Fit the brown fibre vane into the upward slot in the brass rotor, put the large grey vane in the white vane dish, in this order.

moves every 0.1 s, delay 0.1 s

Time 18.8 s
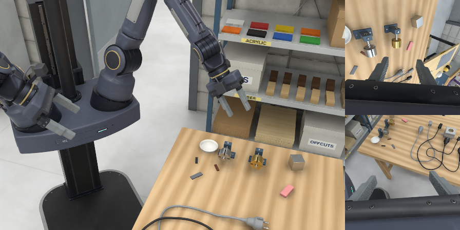C537 R436653440573568507513497401110e342582486 L555679487549579463573440467054e487584557

L491515486517507494492
L490515488517507494500
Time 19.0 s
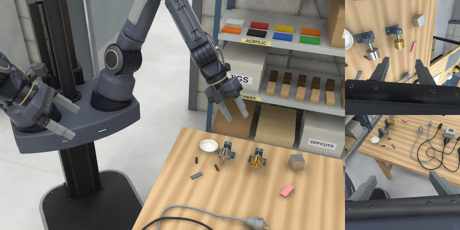C537 R436653440573568507513497401110e342582486 L554682483550581470568442456047e490585553

L489514490516507494500e507505473
L487514490516507494500
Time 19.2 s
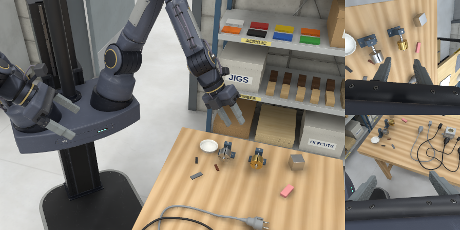C537 R436653440573568507513497401110e342582486 L552686480552582478564445446046e492587548

L486515491516507494500
L487516493516508494500
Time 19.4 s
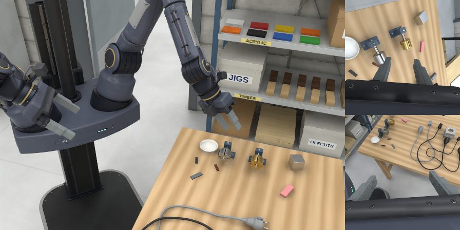C537 R436653440573568507513497401110e342582486 L549689478555582485558450436046e493587542

L487517494517508494497
L487516494517507494500
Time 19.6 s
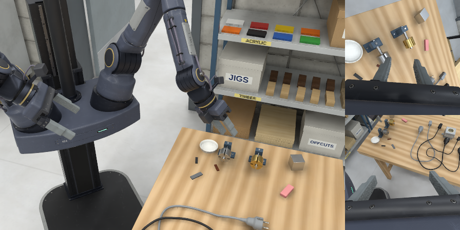C537 R436653440573568507513497401110e342582486 L547692477558581491552456427046e495589536

L486516494517507494500
L486516496516507494500
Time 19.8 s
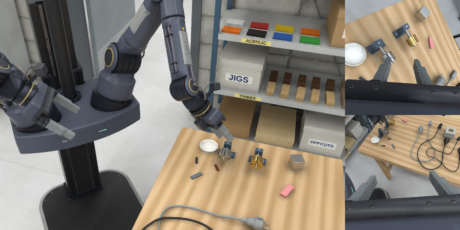C537 R436653440573568507513497401110e342582486 L544696475561579499546463419046e496591529

L485517496516507493500
L486517497515507493500
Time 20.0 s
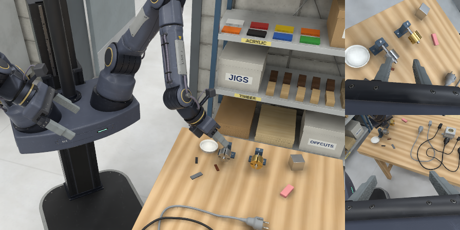C537 R436653439573568507513497401110e342582486 L541700474564577505541471413043e496594522

L485518497516507493500
L486518498516506492500
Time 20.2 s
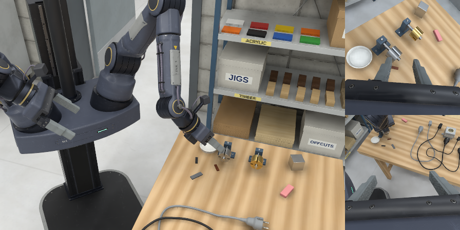C537 R436653440573568507513497401110e342582486 L538704473568572510534480408043e496597515

L488518498515506492500
L491518499514505493500
